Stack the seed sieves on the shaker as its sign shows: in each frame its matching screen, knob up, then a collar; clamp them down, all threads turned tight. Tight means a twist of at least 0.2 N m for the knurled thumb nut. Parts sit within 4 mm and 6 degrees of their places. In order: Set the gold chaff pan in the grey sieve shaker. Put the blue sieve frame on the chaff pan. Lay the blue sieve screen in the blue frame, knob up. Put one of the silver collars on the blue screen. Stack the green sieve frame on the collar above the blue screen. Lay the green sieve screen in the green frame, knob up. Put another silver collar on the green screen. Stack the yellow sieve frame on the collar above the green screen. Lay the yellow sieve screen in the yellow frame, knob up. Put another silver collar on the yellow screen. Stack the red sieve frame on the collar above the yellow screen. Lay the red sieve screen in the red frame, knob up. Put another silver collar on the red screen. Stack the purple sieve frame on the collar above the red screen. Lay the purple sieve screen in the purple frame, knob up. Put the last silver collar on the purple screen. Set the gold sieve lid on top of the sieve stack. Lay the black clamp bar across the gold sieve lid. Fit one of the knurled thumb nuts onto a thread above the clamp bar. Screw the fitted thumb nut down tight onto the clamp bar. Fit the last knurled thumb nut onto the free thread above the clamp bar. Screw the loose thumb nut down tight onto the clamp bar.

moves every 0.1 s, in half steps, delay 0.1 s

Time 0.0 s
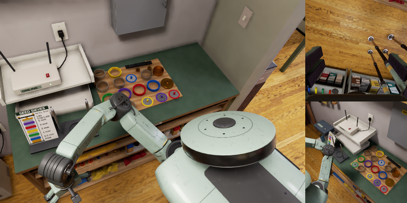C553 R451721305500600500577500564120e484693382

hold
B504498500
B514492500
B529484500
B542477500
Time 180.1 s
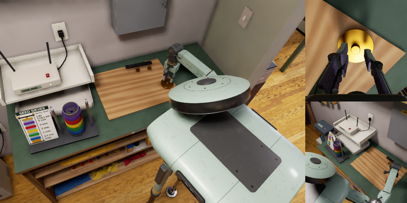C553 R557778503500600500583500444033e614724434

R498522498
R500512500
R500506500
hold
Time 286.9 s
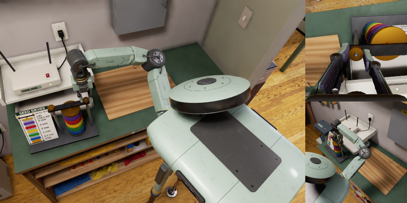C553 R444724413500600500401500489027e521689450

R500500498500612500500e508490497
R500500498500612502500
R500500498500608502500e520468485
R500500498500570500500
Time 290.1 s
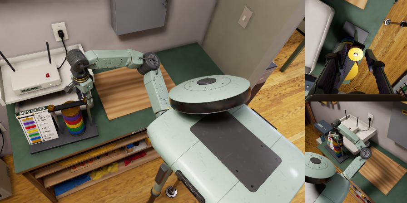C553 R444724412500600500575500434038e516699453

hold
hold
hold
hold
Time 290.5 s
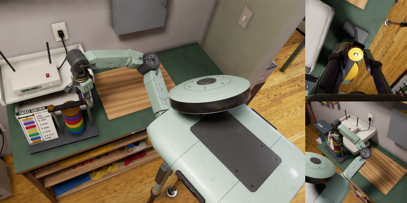C553 R444724412500600500575500434028e516699453

hold
hold
hold
R500500500500508500500
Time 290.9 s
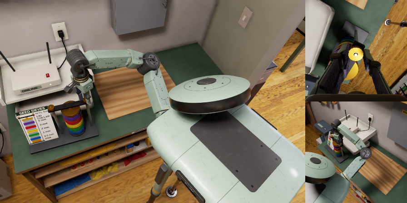C553 R444724412500600500575500434027e516699453

R500498500500546500500
R500498500500588500500
R500498500500610500500
R500498500500616500500e522460485
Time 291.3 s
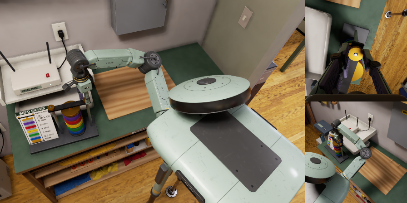C553 R444724412500600500543500410027e520693452

R500498500500618500500e514472488
R502498500500618500500e503492495
R502498500500620500500e502494498
R502498500500618498500e500496498
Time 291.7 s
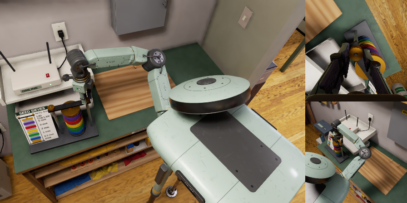C553 R444724412499600500473500404027e522690450

R504498497498620498500e496502501
R504498497498620498500e500500500
R503498495498624500500e502496498
R500498500500622500500e498502500
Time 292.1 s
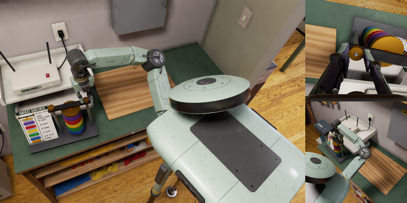C553 R444724412500600500412500453027e521690450

R502498500500618498500e501494496
R501500496500620498500e501494496
R499500496500624500500e509482491
R502500500500612500500
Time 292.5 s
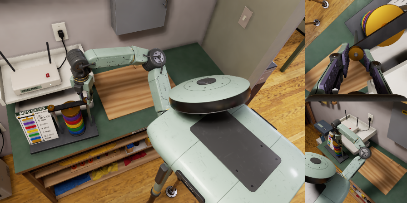C553 R444724412500600501410499543028e522688449

R502498498498576500500
hold
R497498496498508500500
hold
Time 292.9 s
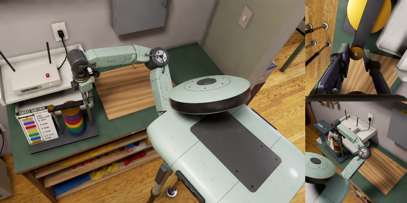C553 R444724413500600501436500576027e524684448

R497498496498504500512
hold
hold
hold
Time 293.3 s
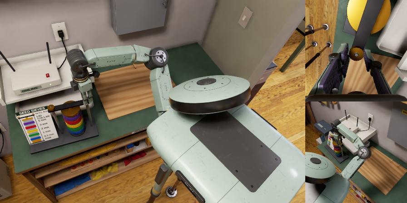C553 R444723412500600500437500578037e524684447

R500498502500500500540
R500484500500496500540
R502468498500490500540
R506460487500482500540
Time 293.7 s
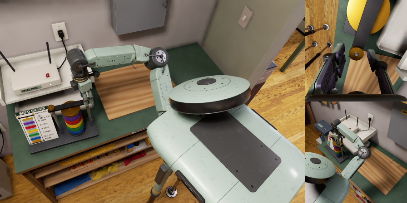C553 R444722412500600500436500577049e524684447

R510464474500472500540
R516476455500466500540e488500498
R522488442500460500540e486504500
R523496438500460500536e486506500
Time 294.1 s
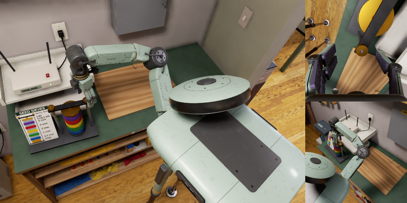C553 R447715406500600500422500562088e522683446

R525498436500460500500e483504496
R525498436500460500500e481504495
R524500440500464500500e479502493
R519500451500474500500
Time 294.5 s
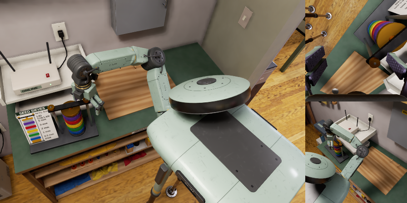C553 R452714393500600500407499537120e518683445

R513500466
R508500483500496498500
hold
hold
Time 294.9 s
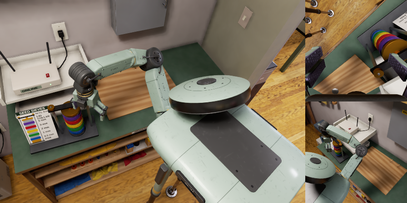C553 R454714387500600501404500529120e517683444

hold
R500500500
hold
hold
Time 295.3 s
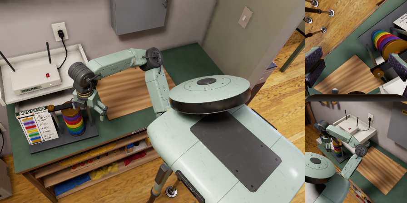C553 R454714387500600501404500529120e517683444

hold
hold
hold
hold
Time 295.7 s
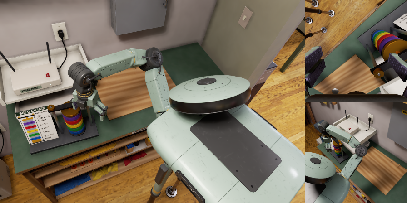C553 R454715387500600501404500529120e517683444

hold
hold
hold
hold
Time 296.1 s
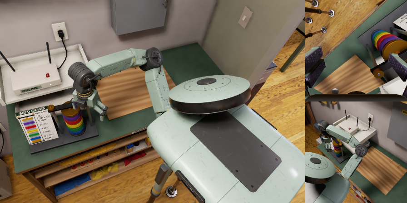C553 R454715387500600501404500529120e517683444

done
